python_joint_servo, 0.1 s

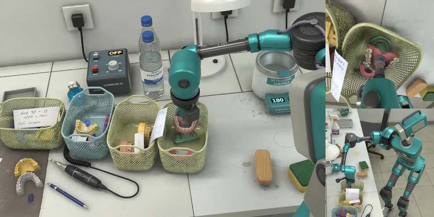R joints 127 43 -110 78 -88 74 -127, 532 -217 63, 8 -7 -99, -33 -94 3, 0. Torso joints 346. Camera 66 339 804, 51 -52 -68, -76 -65 -7
arm.servo_j([2.220, 0.751, -1.924, 1.358, -1.529, 1.292, -2.211])
arm.gripper.move(0.000)
torso.move(0.346)

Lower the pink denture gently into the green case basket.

arm.servo_j([2.199, 0.730, -1.969, 1.316, -1.520, 1.230, -2.231])
torso.move(0.345)
